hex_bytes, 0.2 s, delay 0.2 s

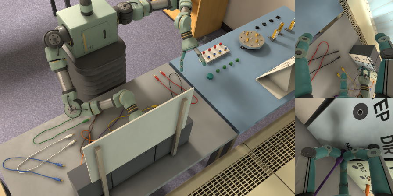R 52 1403 824, 50 46 -73, -59 -44 -68, 9, tips 0 -16 132, 5 4 127, -14 7 132. L 306 1219 1172, 34 68 -65, 33 -74 -59, 142, tips 0 82 147, 71 -41 147, -71 -41 147. Base. Camera 2317, 3 79 61, 100 -3 0

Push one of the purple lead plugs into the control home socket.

83E8296ED82A8037E8D4C8007D380285A83381F7C68248037FF7FE7F9800800800000800800800800800800800800800800800800
